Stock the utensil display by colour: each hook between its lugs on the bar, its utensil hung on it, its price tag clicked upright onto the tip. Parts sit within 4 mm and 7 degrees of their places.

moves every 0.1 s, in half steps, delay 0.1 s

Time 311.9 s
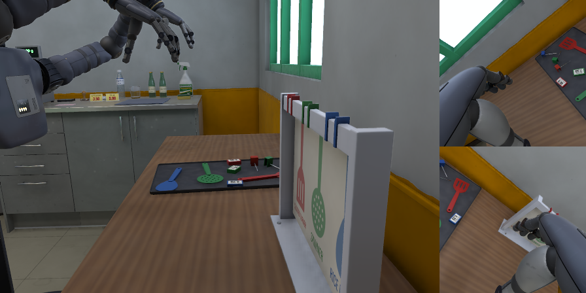C515 R458501463500600500600500501096t515488623i521606624m504606625r487607622l472604602e404485394 L457489578500600500400500499096t515512623i521394624m504394625r487393622l472396602e385487623

hold
B500500504
B501500515
B501500531
R500500504 L499500506 B502500546
R499500508 B503500557
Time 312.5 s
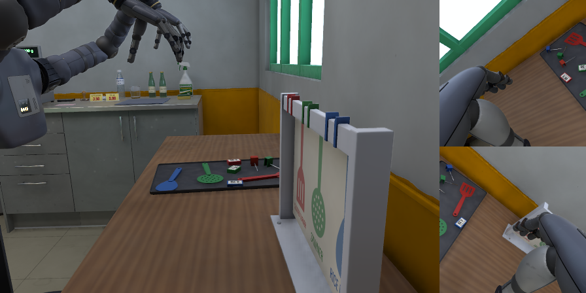C515 R461501473500600500600500509096t515488623i521606624m504606625r487607622l472604602e413485401 L451489588500600500400500492096t515512623i521394624m504394625r487393622l472396602e376487627

L497500506 B503500566
B503500571
B503500573
R498498500 B503500572
L498500500 B503500567
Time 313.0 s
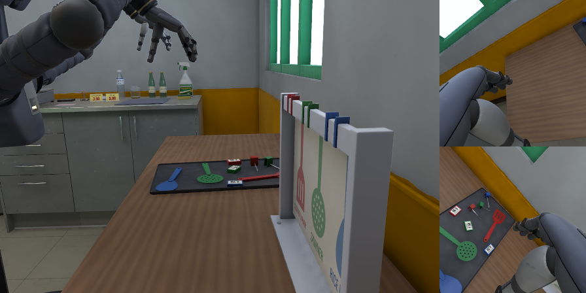C515 R465501510500600500594500534096t515488623i521606624m504606625r487607622l472604602e437485427 L426489618500600500406500466096t515512623i521394624m504394625r487393622l472396602e342487636

B503500559
L500500498 B503500547
R502500496 B502500534
R503500494 B501500519
L502498496 B503500506
